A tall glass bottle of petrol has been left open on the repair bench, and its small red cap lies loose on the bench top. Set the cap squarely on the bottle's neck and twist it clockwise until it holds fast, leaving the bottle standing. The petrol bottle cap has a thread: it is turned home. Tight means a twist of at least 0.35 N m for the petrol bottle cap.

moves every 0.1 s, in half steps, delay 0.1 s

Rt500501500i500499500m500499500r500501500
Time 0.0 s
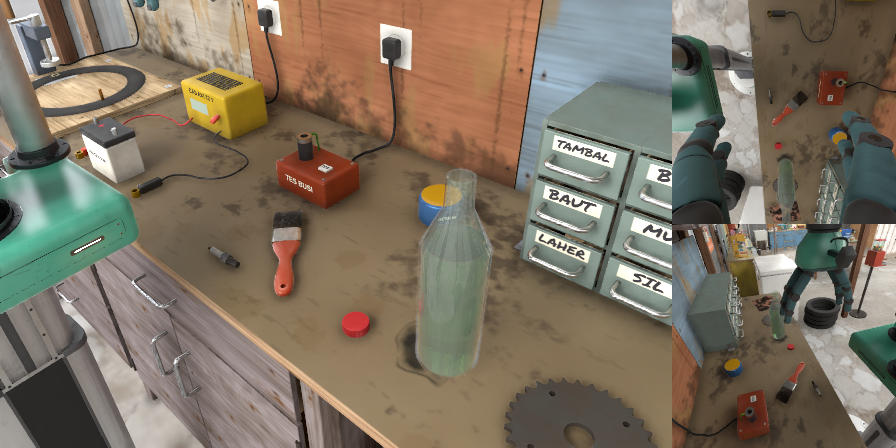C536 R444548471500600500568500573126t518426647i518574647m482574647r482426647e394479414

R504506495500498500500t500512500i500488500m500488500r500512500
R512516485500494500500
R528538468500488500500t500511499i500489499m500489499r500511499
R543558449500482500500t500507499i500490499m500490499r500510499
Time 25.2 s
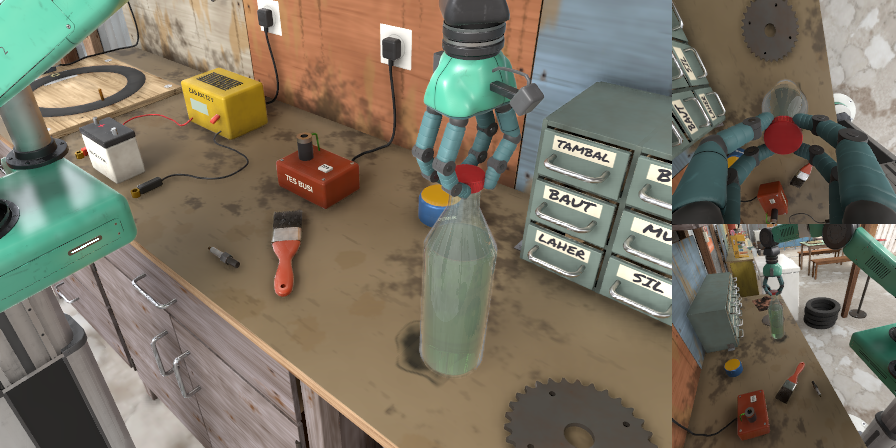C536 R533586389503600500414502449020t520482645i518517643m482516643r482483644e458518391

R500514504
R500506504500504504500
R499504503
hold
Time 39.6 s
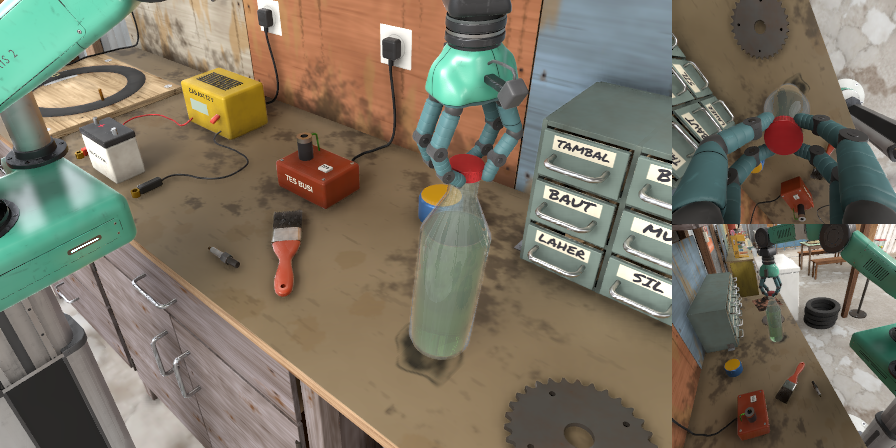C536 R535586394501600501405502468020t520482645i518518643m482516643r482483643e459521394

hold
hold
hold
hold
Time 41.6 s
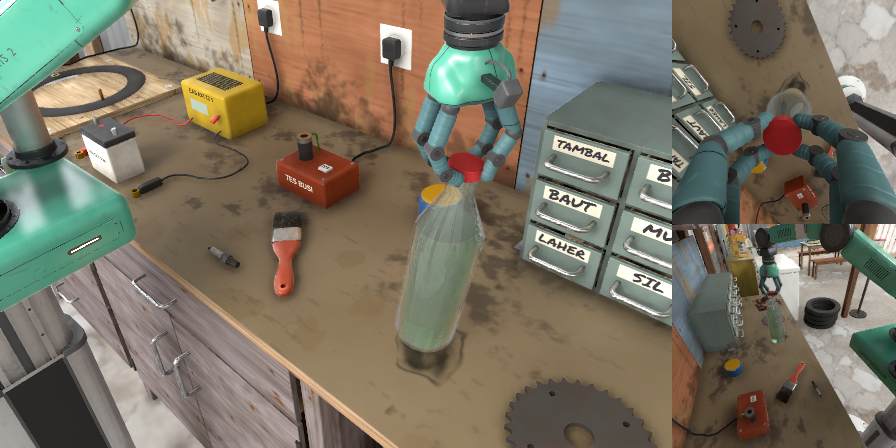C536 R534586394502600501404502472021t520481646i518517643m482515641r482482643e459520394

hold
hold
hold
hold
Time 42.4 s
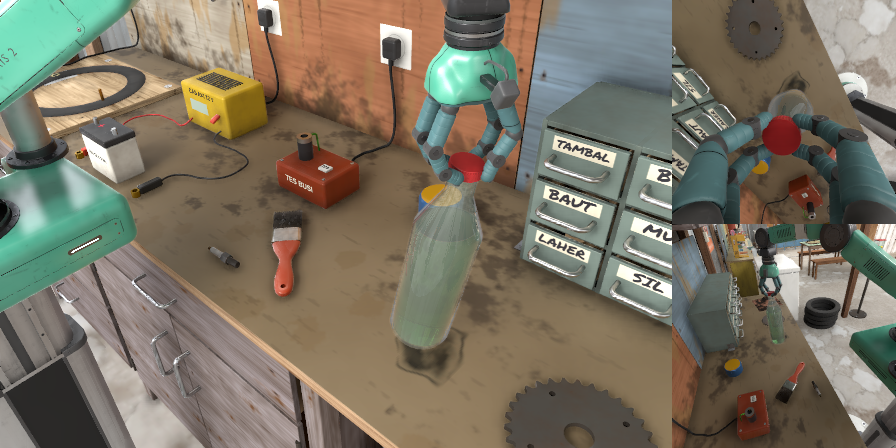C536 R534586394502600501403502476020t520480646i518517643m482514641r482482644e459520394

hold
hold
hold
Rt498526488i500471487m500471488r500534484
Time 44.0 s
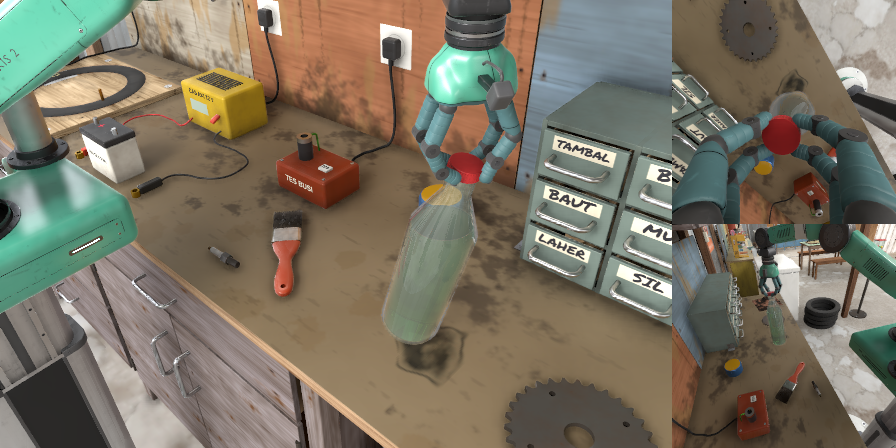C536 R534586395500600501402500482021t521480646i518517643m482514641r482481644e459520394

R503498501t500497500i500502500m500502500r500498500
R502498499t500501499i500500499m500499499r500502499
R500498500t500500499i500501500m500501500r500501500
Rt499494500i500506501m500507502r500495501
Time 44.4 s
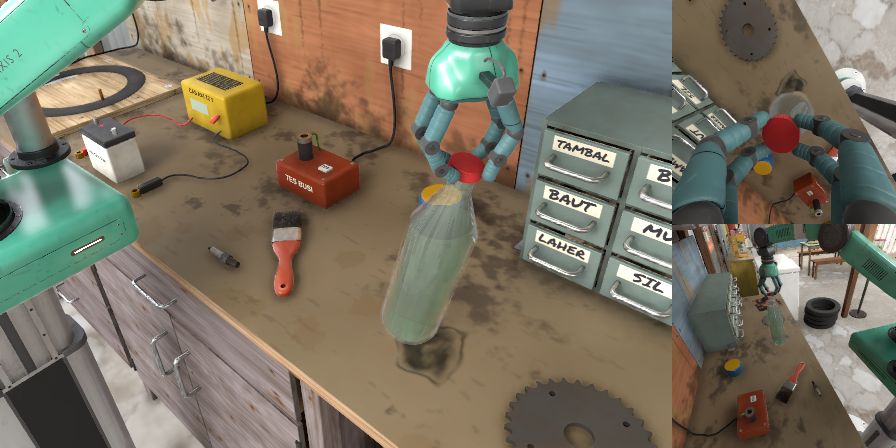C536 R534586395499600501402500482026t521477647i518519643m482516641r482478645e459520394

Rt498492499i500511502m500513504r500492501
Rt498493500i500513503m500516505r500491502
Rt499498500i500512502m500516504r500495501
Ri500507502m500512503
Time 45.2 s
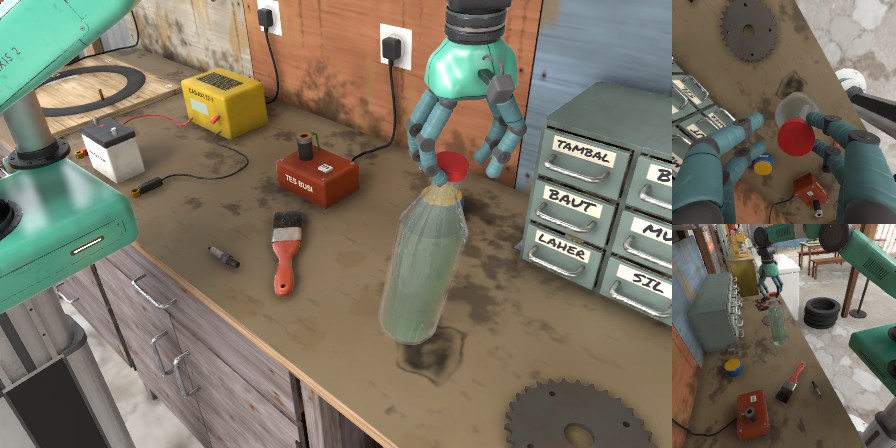C536 R534585395500600500402500482046t519470646i518532647m482539648r482470646e459519394

Rm500496500
Rm500495499
Rm500494499
Rm500494499
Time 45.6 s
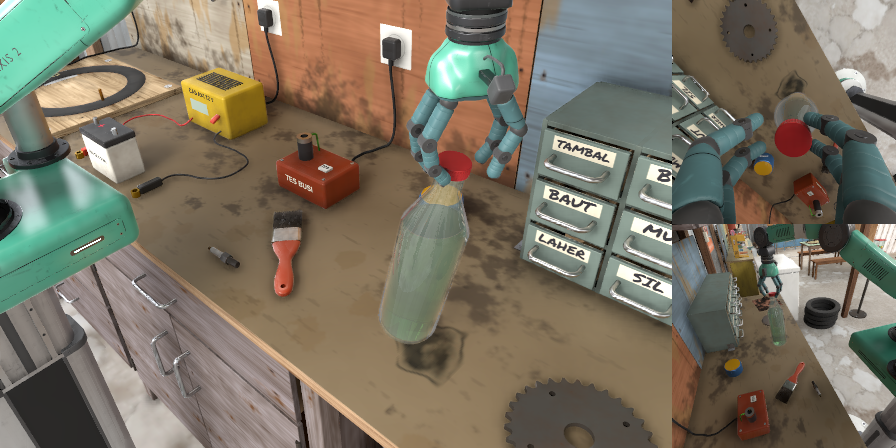C536 R534585395500600500402500482044t519470646i518530647m482536648r482470646e459520394

Rm500495499
Rm500496499
hold
Rm500497499
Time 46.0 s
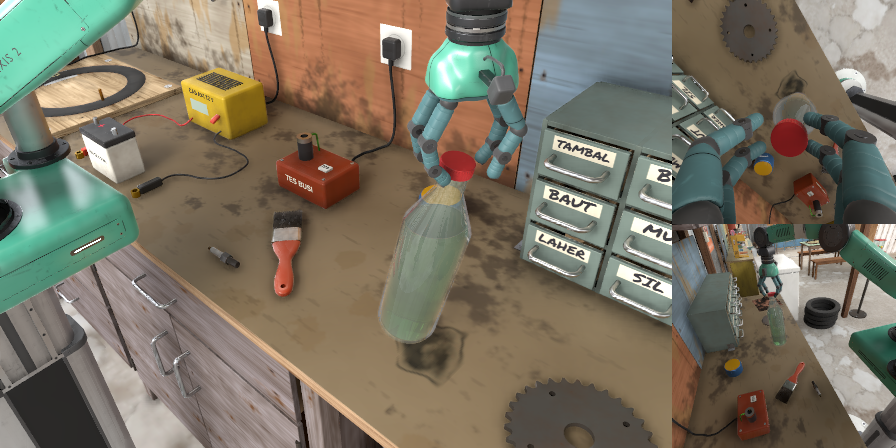C536 R534585395500600500402500482044t519470646i518530647m482532647r482470646e459520394

hold
Rt500505500i500495500m500499500r500505500
Rm500501500
Rt500505500i500495500
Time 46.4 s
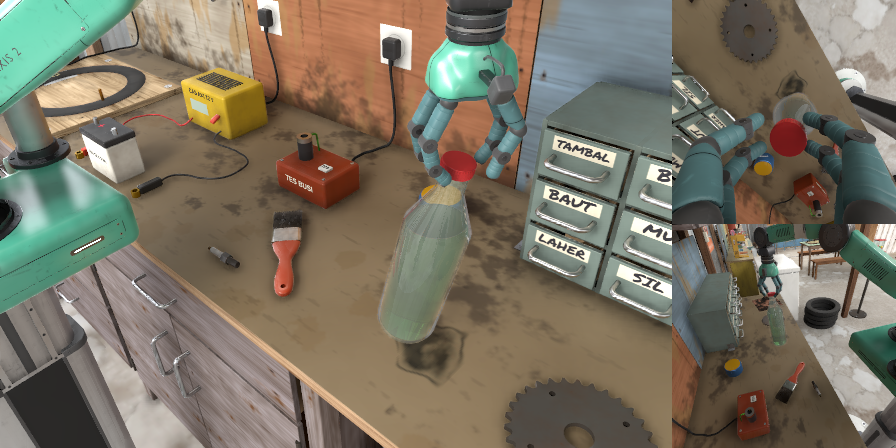C536 R534585395500600500402500482039t519472646i518528647m482531646r482472646e459520394

Rt500505500i500495500r500504500
Rt500505500i500495500r500504500
Rt500505500i500494500r500504500
Rt500505500i500494499r500504500
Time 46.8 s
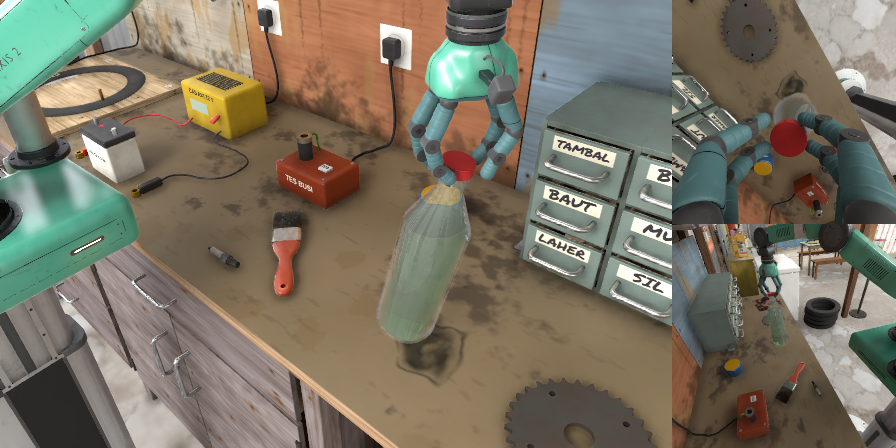C536 R534585395500600500402500482028t519479646i518523647m482532646r482477646e459520394

Rt500504500i500499499r500504500
Rt500504500r500504500
Rt500504500i500501500r500499500
Rt500504500r500499500
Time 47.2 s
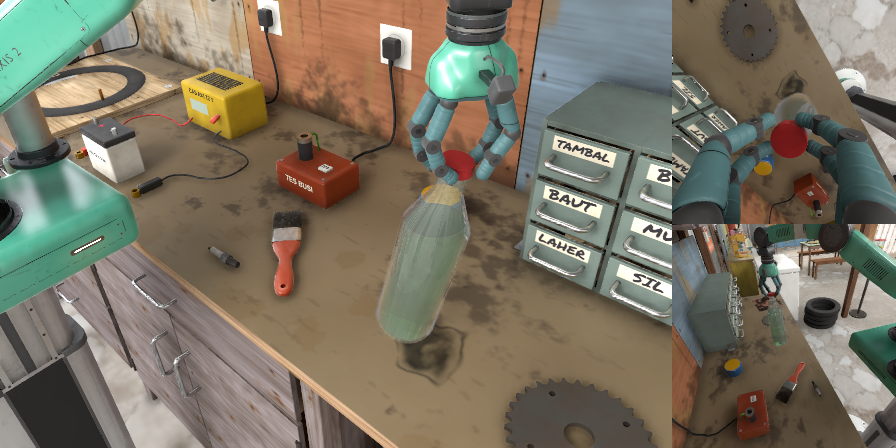C536 R534585395500600500402500482021t519484646i518521646m482533646r482480647e459520394

Rt500504500m500500501
Rt500504500
Rt500504500
Rt500504500
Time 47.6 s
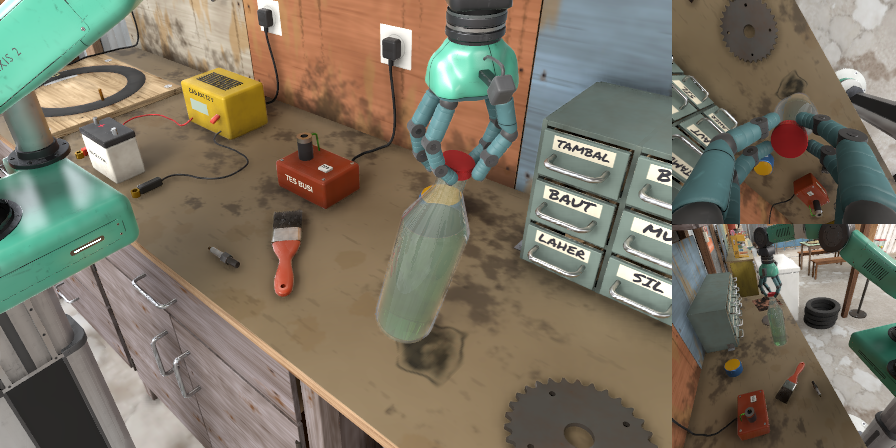C536 R534585395500600500402500482016t519489646i518521647m482533647r482479647e459520394

Rt500504500m500499499
Rt500504500
Rt500503499i500495499m500494499r500505499
Rt500512493i500479492m500478494r500520492
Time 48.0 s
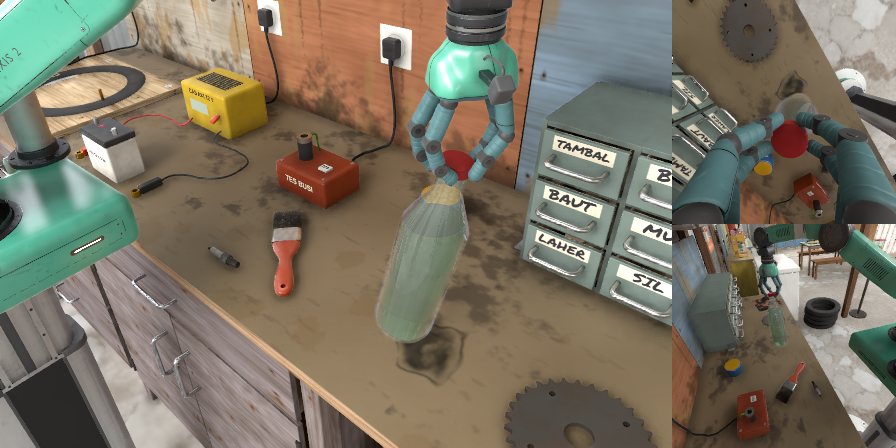C536 R534585395500600500402500482012t519493647i518521647m482533647r482479646e459520394

Rt500520488i500468485m500465488r500532485
hold
Rt499514492i500478489m500471491r500526488
hold
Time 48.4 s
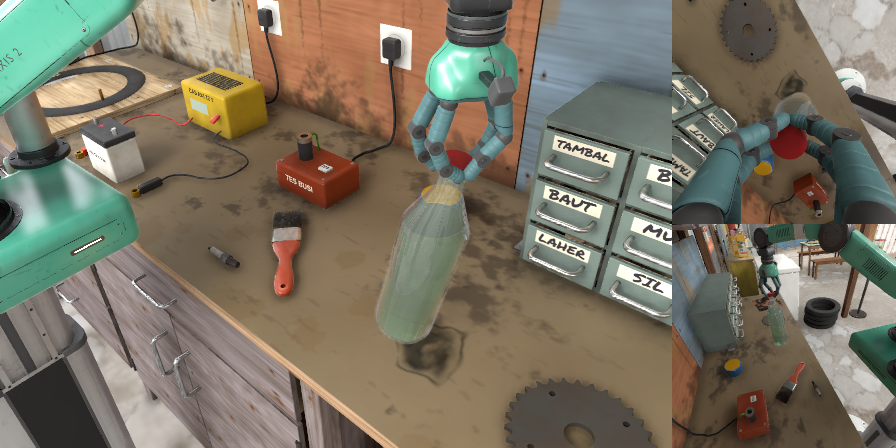C536 R534586395500600500402500482000t520500643i518513644m482530646r482482646e459520394

hold
hold
hold
R500496500
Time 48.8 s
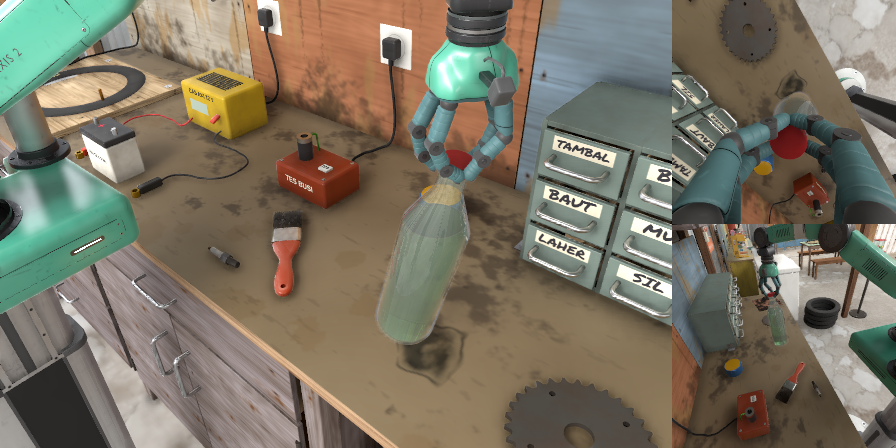C536 R534586395500600500402500482000t520500643i518513644m482530646r482482646e459520394

hold
hold
R496498502499498498500t499508495i500482491m500473492r500524489
R489498505499496498500t499497499i500491496m500480495r500514494
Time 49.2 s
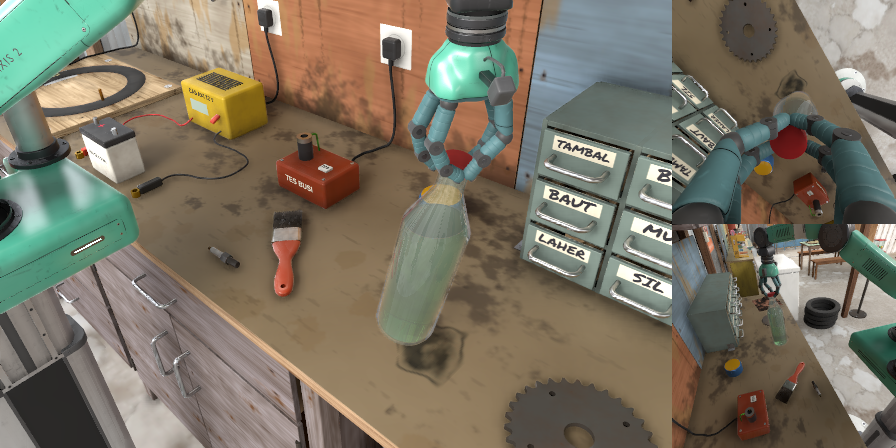C536 R534586395500600500402500482000t520500643i518513644m482530646r482482646e459520394

R481496512500492500500t499483503i500504501m500489500r500501500
R475496517500490500500t499479504i500510502m500494501r500496501
R468496521500488500500t499479503i500512502m500494500
R465498520500488500500i500512502m500493499r500499500
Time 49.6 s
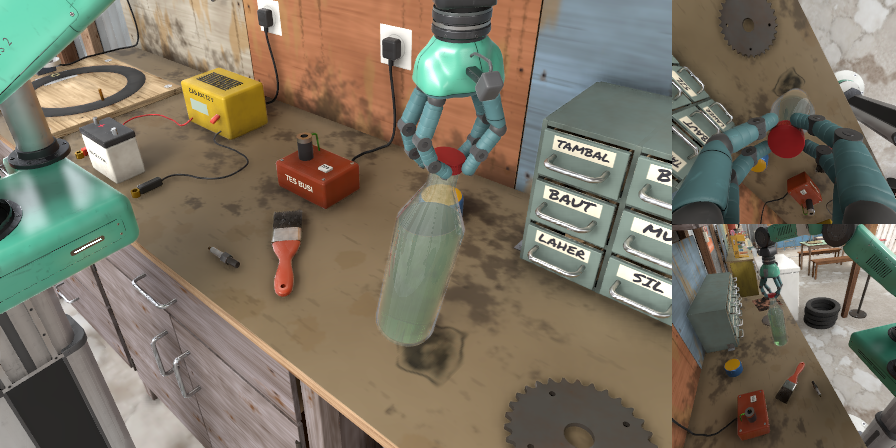C536 R530585397500600500403500477019t519483646i518517645m482528647r482477647e456515395

R465498520500488500500t500496500i500506501m500493499
R468498521500488500500t500501500i500501500
R472498519500488500500i500498500m500493498
R474498515500490500500t500497500i500503500m500499498r500496499
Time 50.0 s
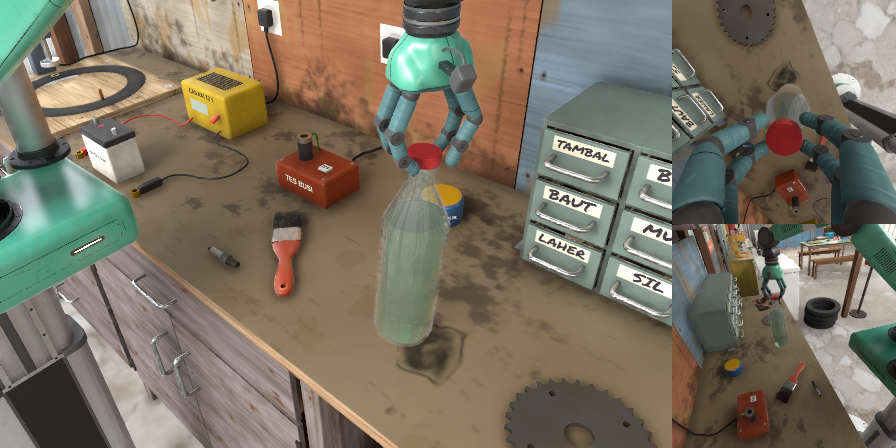C536 R523585402500600500405501468033t519476646i518525647m482524647r482475647e450508397

R480498513501490502500m500501499r500496500
R485498510501490502500m500503499
R492500506500492500500
Rm500500499
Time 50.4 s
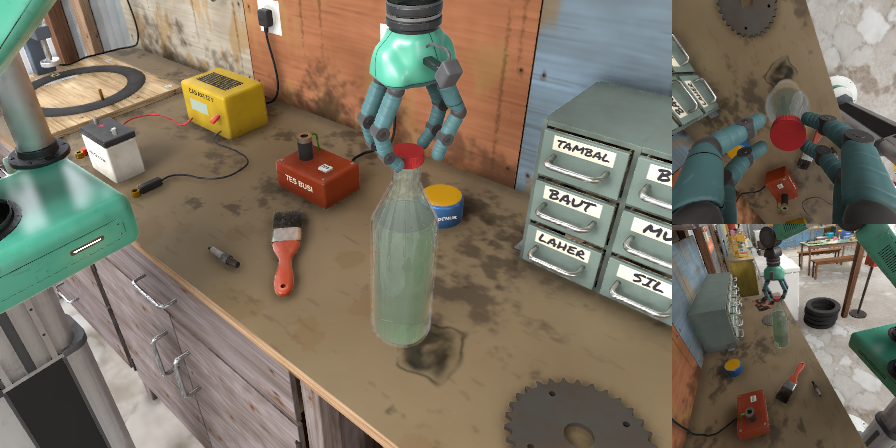C536 R519584404500600501408500462039t519473646i518528647m482527646r482472647e446504399

hold
Rm500499500
Ri500499500
hold
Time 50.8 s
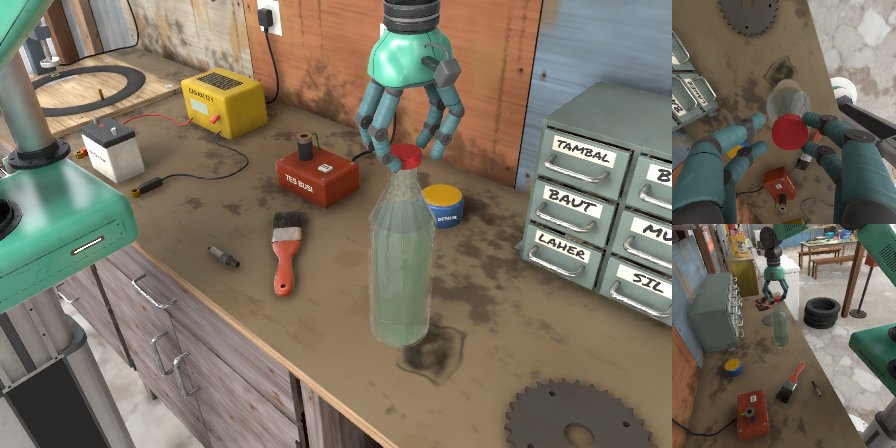C536 R519584404500600500408500461040t519472646i518529647m482528646r482472647e446504399

hold
hold
hold
R501502502i500498499
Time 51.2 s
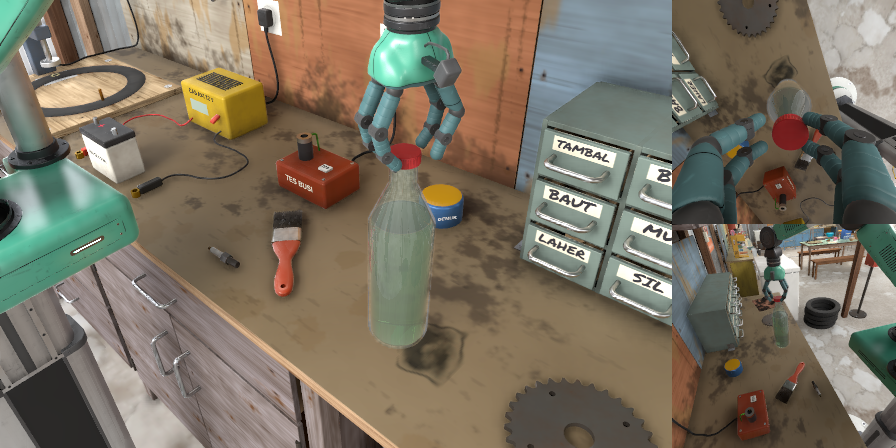C536 R519584404500600500408500461040t519472646i518529647m482528646r482472647e446504399

hold
Rm500498500
hold
hold
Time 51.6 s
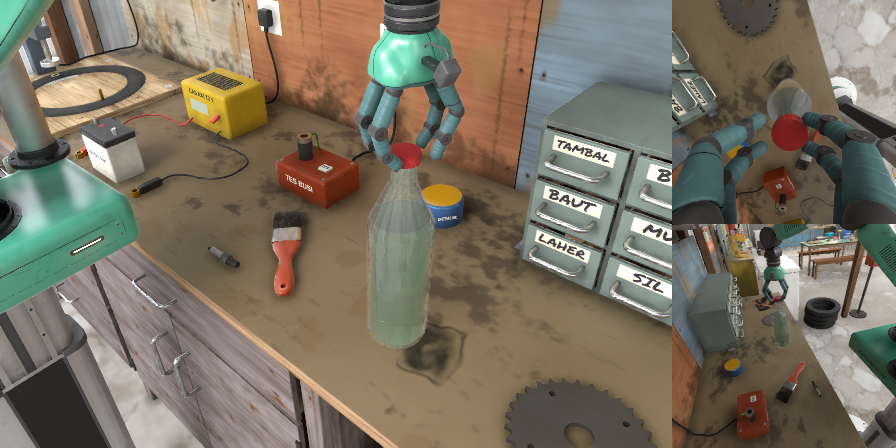C536 R519585404500600500408500461040t519472646i518528646m482528646r482472647e446504399

hold
Ri500499500
Ri500499501
R497502499
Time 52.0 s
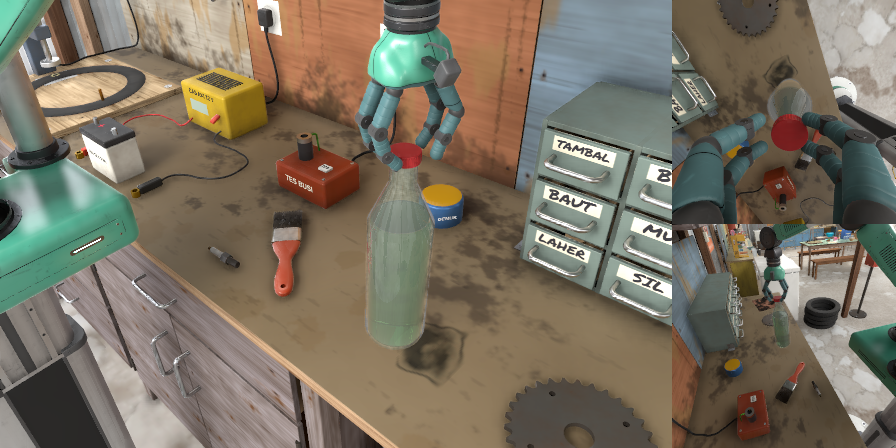C536 R519585404500600500408500461040t519472646i518528646m482528646r482472647e446504399

R491502496m500499501
R486502494
R483504493i500498500
R486504494m500499500
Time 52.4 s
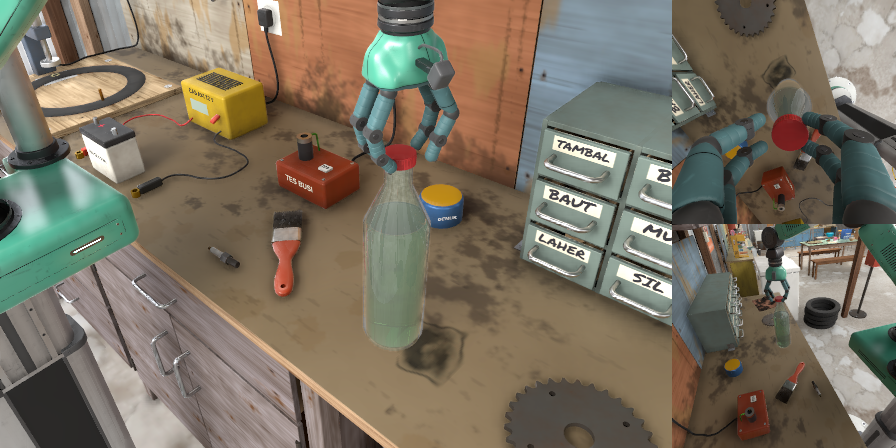C536 R517585403500600500408500461040t519472646i518528647m482528647r482472647e444503398

R487504493
R491502496
hold
Rm500500499
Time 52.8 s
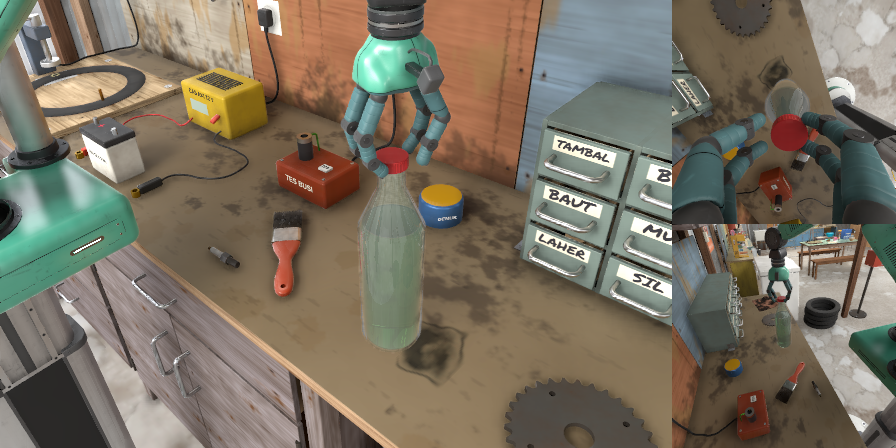C536 R515585402500600500408501461039t519472646i518528647m482527647r482472647e442501398

Ri500499499
hold
R500502500m500501500
R495502498
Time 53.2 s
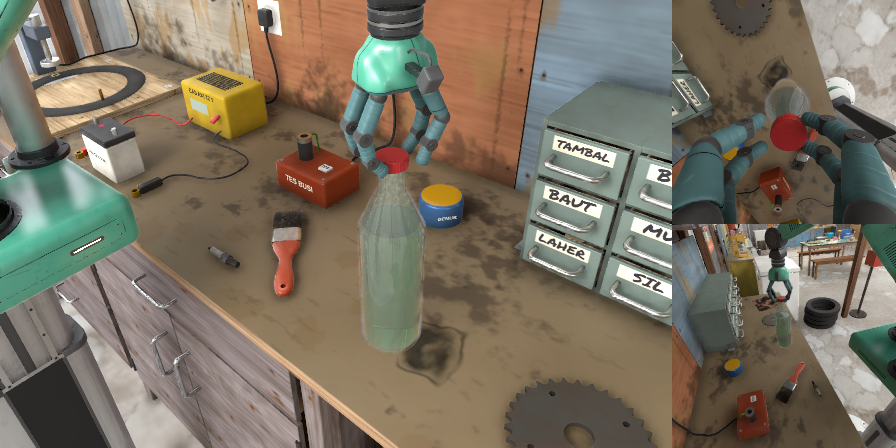C536 R515585402500600500408500461039t519472646i518527646m482527646r482472647e442501398

R490500494t500505500i500500501m500496500r500505500
R491500496i500501500
Rm500495500r500505500
R500500500t500504500m500496500r500505500
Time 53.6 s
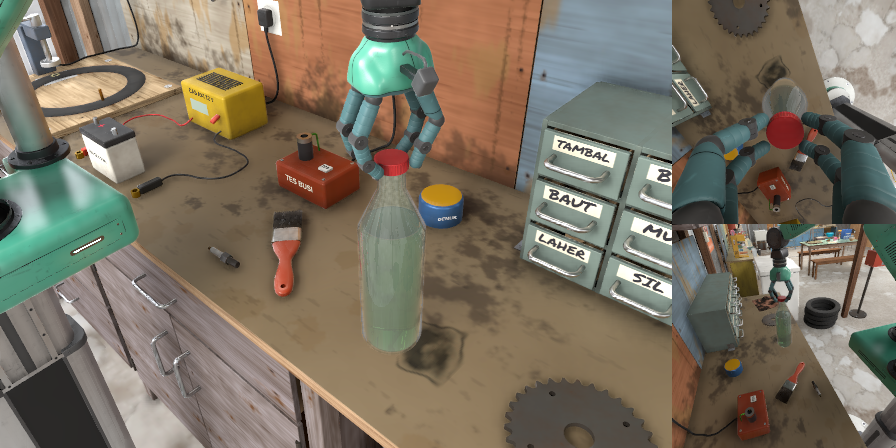C536 R513585401500600500408501461035t519476646i518528647m482524646r482476647e441500397

Rt500499500m500496500r500505500
Rt500499500m500496500r500505500
Rm500496500r500506500
Rm500496500r500505500
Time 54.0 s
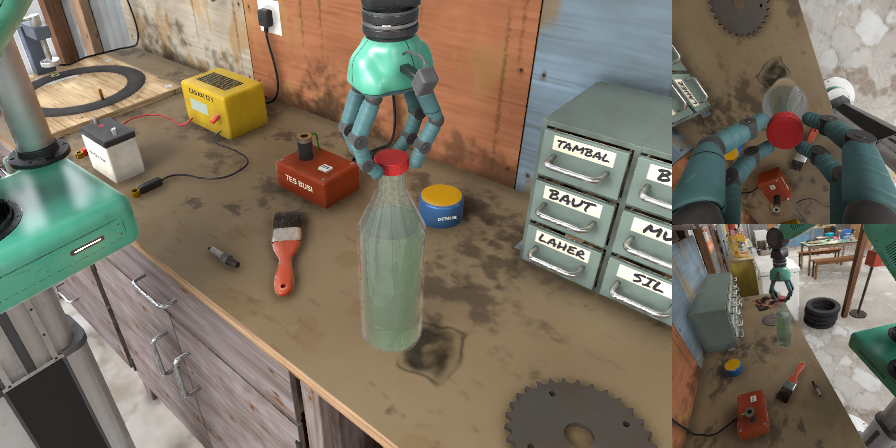C536 R513585401500600500408500461036t519476647i518528646m482520646r482481647e441500397

Rm500496500r500506500
Rm500501500r500506500
Rt500504499i500495499m500495498r500506498
Rt500511497i500485496m500485494r500516493
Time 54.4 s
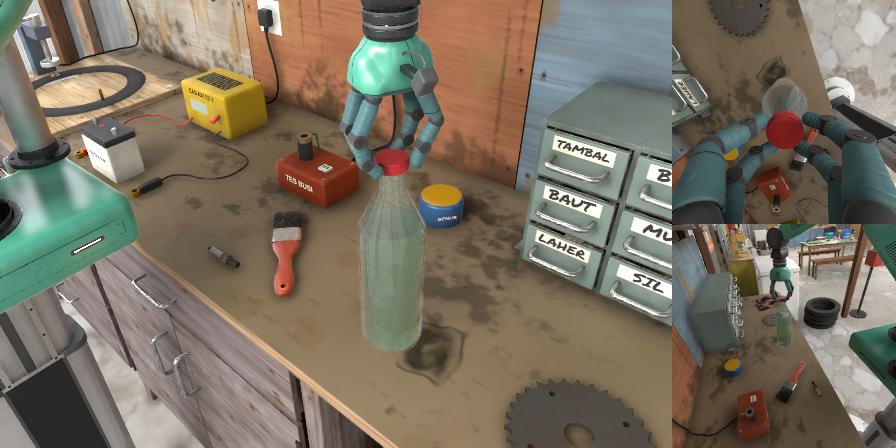C536 R513585401500600500408500461036t519476647i518528646m482519647r482485648e441500397

Rt500513495i500481494m500480492r500519490
Rt500515495i500480494m500478491r500521489
Rt500517494i500477492m500476489r500524488
Rt499518493i500475491m500475488r500524487
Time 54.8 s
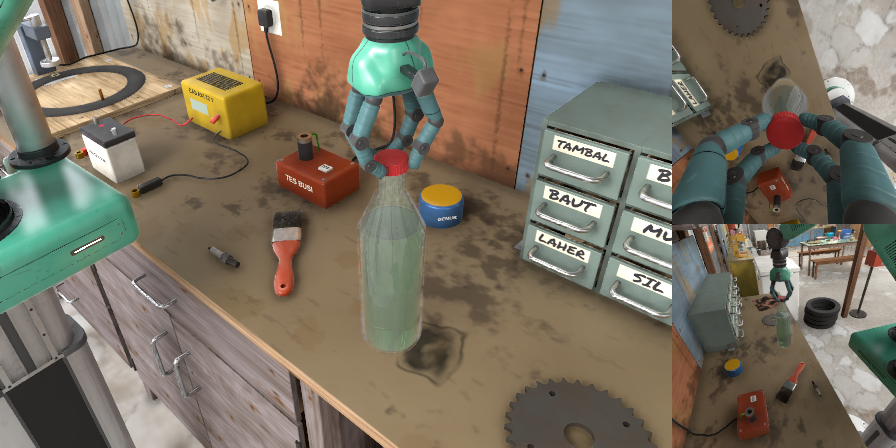C536 R513585401500600500408500461029t519479646i518524645m482515645r482489645e441500397

hold
hold
Rr500523488
R499498498
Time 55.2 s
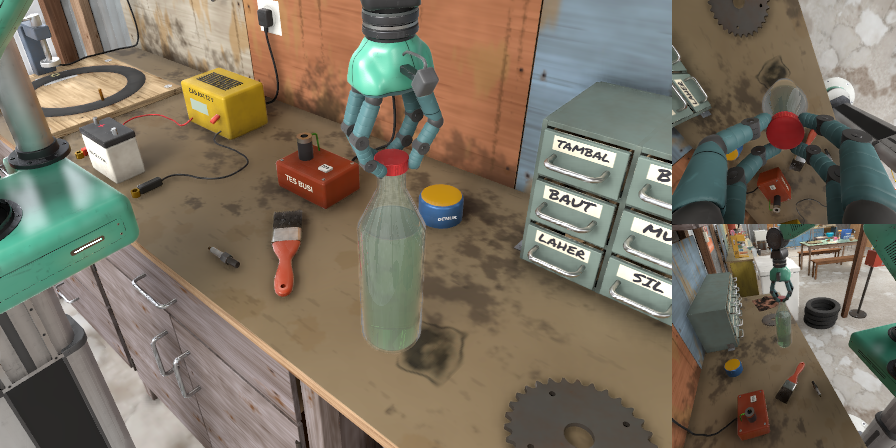C536 R513585401500600500408500461028t519479646i518524645m482514645r482489645e441500397

hold
R499498498
hold
R499498498
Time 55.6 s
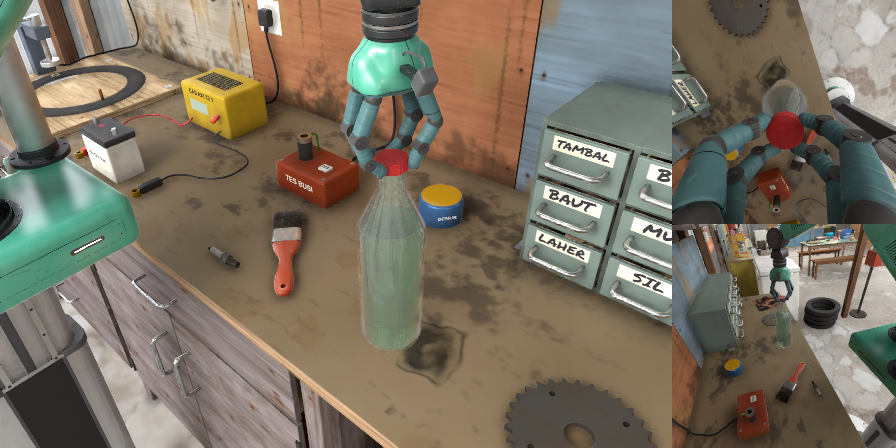C536 R513585401500600500408500461028t519479646i518524645m482514645r482489645e441499397

hold
hold
R498498501t500509497i500487496m500487495r500512495
Rt501500500i500499500m500499500r500501500
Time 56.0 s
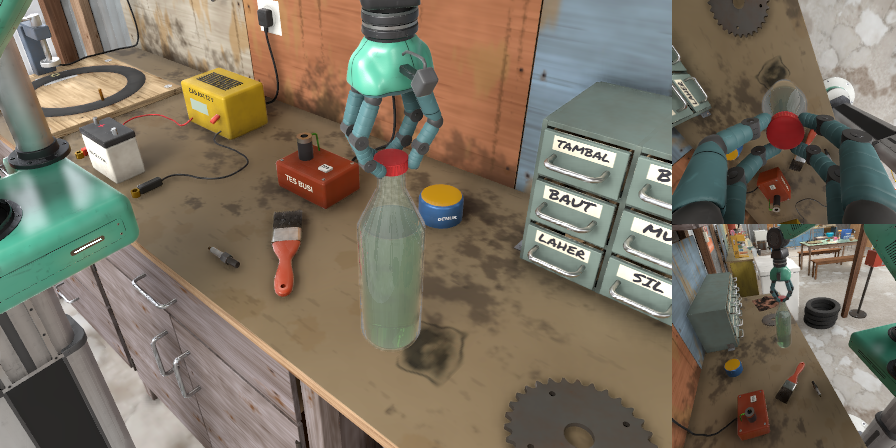C536 R513585401500600500408500461028t519479646i518524645m482514645r482489645e441499397

R498498501t500498500i500502500m500502500r500498500
Rt500496500i500504500m500504500r500497500
Rt499494500i500506500m500510500r500489500
Rt499494500i500507500m500512500r500484500
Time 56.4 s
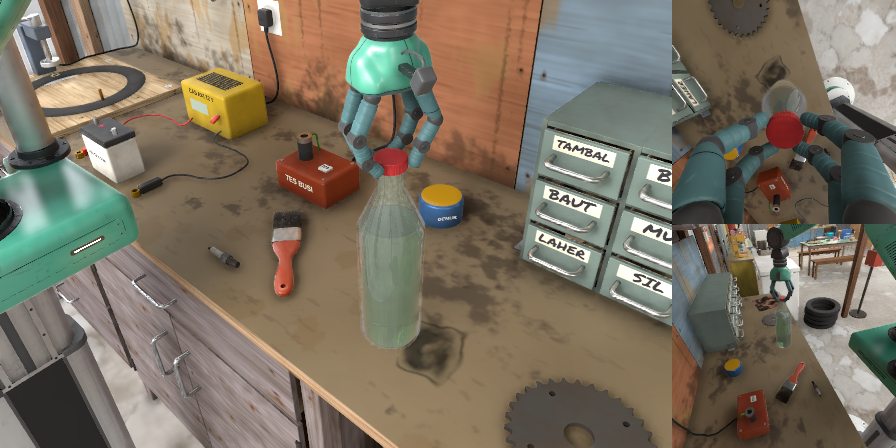C536 R513585401500600500408501461035t519476646i518527646m482518646r482485646e441499397

Ri500503500m500509500r500484499
Rt500499500i500498500m500504500r500487499
Rt500502501i500496501r500492500
Rr500501501
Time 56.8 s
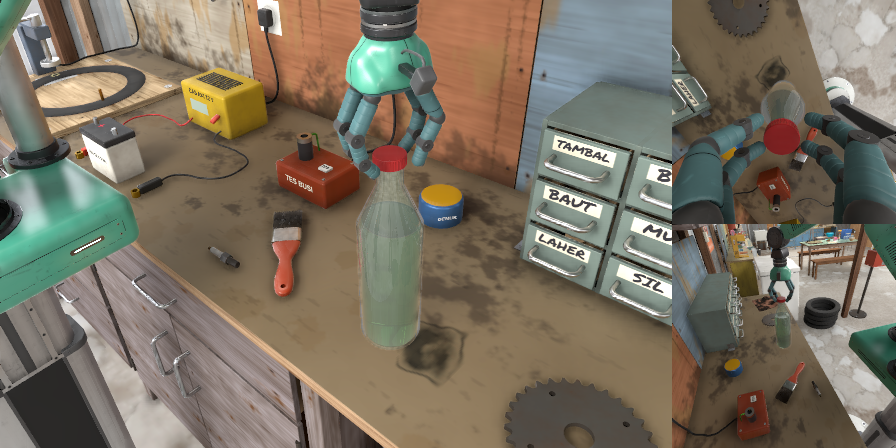C536 R513585401500600500408500461043t519471646i518530646m482528646r482468646e441499397

Rt500501500m500500501r500505501
hold
hold
R500502504t500494500i500506500m500506500r500495500
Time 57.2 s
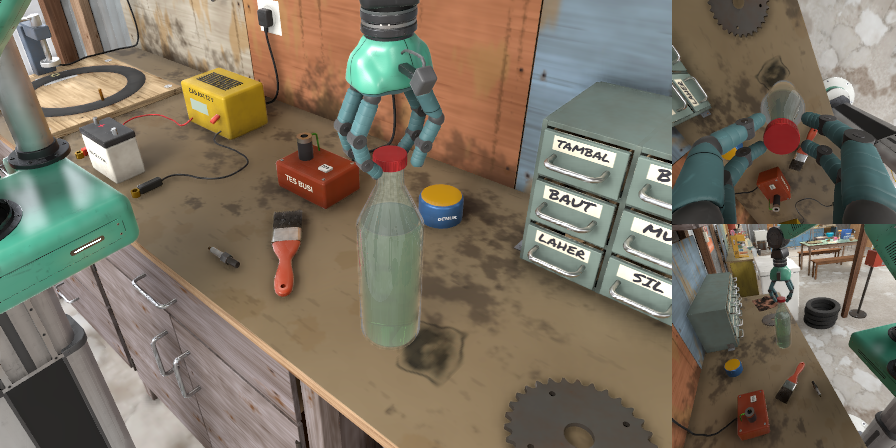C536 R513585401500600500408500461039t519472647i518527647m482528647r482471646e441499397

R499502507
R499500507t500495500i500506500
R501500506
hold
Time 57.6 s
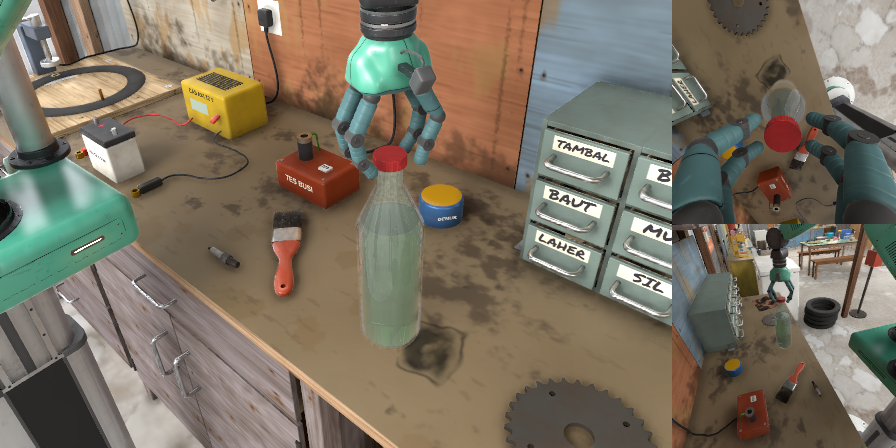C536 R513585402500600500408500461050t519467647i518533647m482534647r482467646e441499398

R499500503
hold
hold
hold
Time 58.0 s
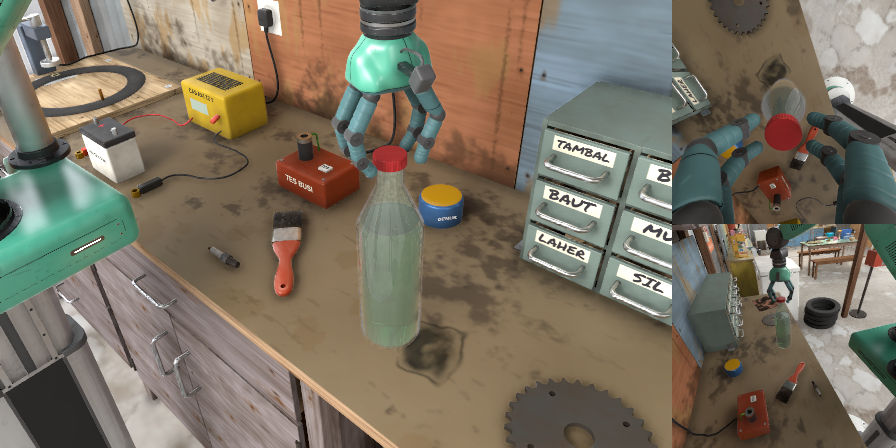C536 R513585403500600500408500461052t519466647i518534647m482534647r482466646e441499398

R502500499t500503500i500496500m500496500r500504500
Rt500510498i500485497m500485497r500515497
Rt500505500i500495500m500495500r500505500
Rt500504500i500496500m500495500r500504500
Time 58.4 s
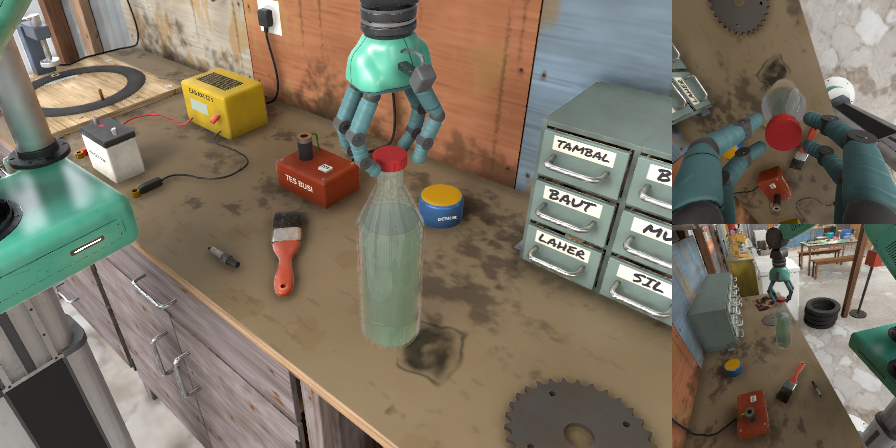C536 R513585403500600500408500461038t519472646i518526646m482526646r482474645e441499398

Rt500503501i500498501m500498501r500502501
Rm500496501
Rt500504500i500496500m500496500r500504500
Rt500505500i500496500m500495500r500504500
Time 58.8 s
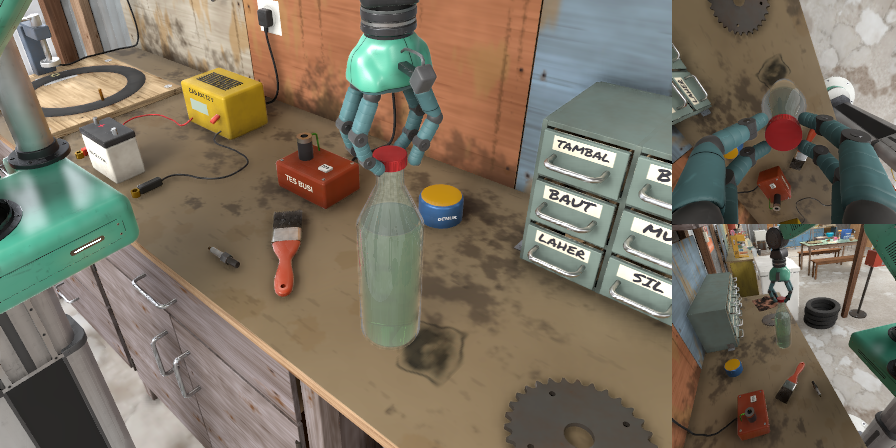C536 R513585403500600500408500461032t519476647i518523646m482523647r482477646e441499398

Rt500505500i500496500m500495500r500504500
Rt500502500i500496500m500495500
Rt500502499i500498499m500497499
Rt500513495i500482493m500482493r500517494
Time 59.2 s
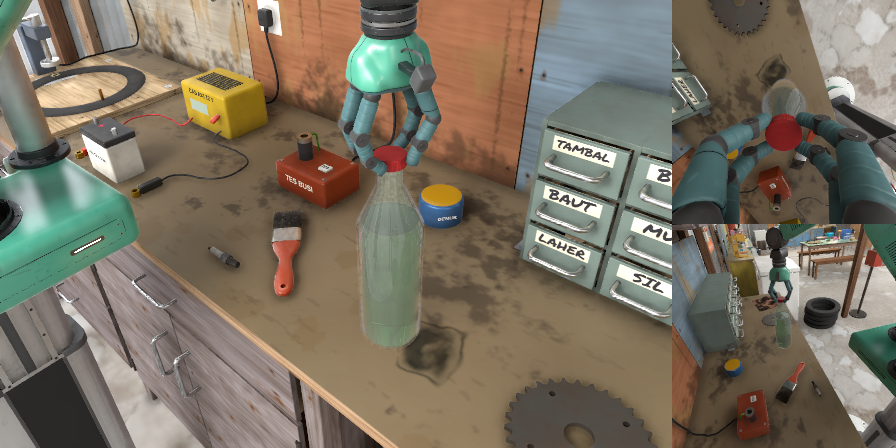C536 R513585403500600500408500461027t519478647i518521647m482520647r482479646e441499398

Rt500523490i500469485m500469484r500531485
Ri500470486m500471486r500529486
Rt499519492i500473488m500475488r500525488
Rr500524489
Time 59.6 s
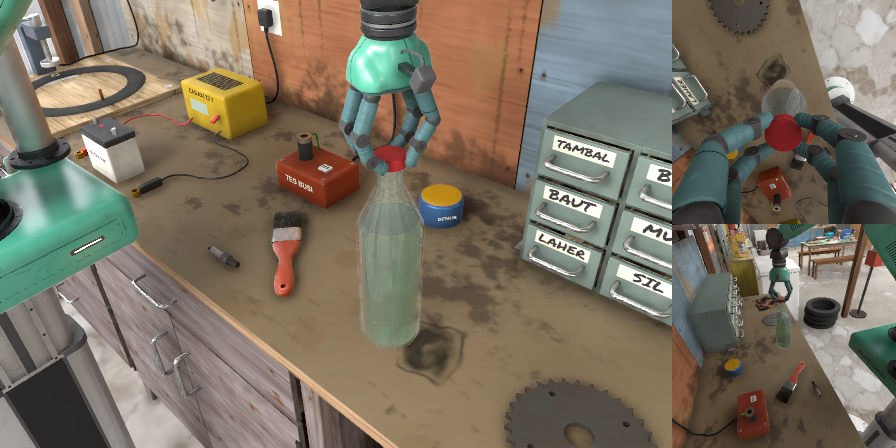C536 R513585403500600500408500461022t520481646i518519646m482516645r482482645e441499398

hold
hold
hold
hold
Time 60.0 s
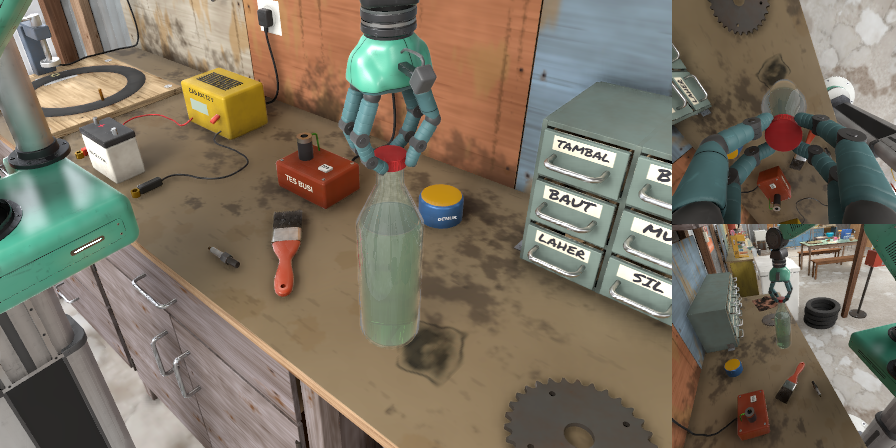C536 R513585403500600500408500461022t519481646i518519646m482517645r482482645e441499398

R501496497
hold
hold
hold
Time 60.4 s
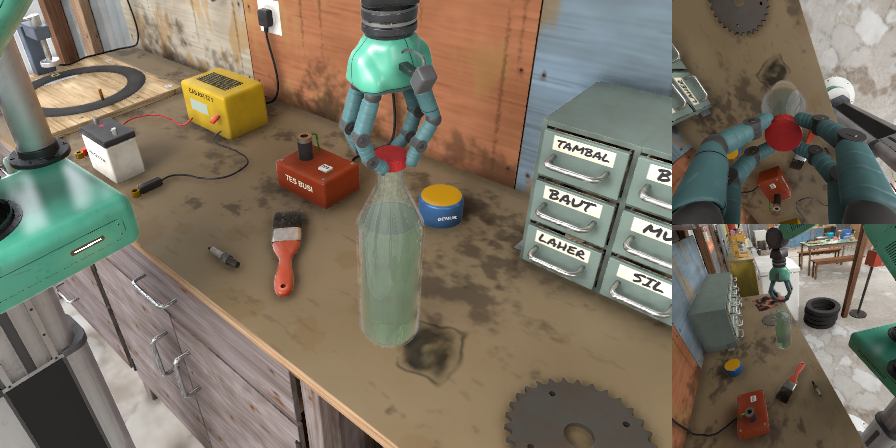C536 R513585402500600500408500461022t519481646i518519646m482517645r482482645e441499398

R500490500
R500482500500498500500
R496478502500490500500t499520492i500471487m500474488r500526488
R491476505500478500500t499522490i500468484m500470485r500530485
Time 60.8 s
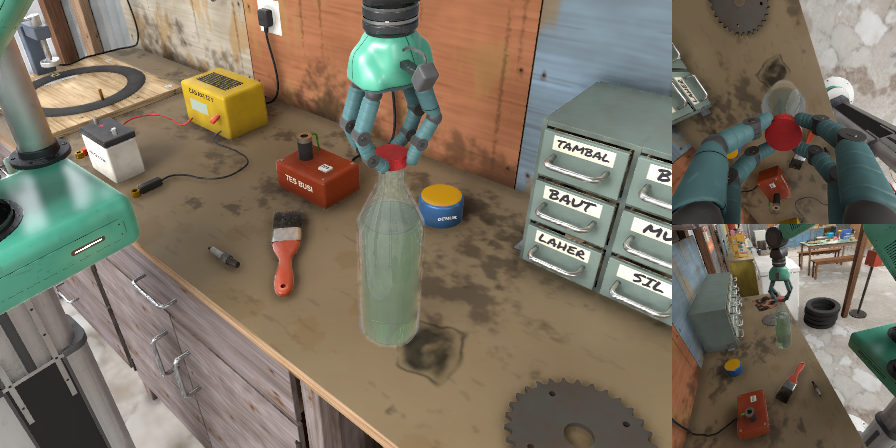C536 R513584402500600500408500460022t519481646i518519646m482517646r482482645e441499398

R482482509500468500500t499525488i500464481m500467482r500533482
R476482510500462500500t499526487i500463479m500465480r500534481
R472486512500458500500
R472488512500458500500
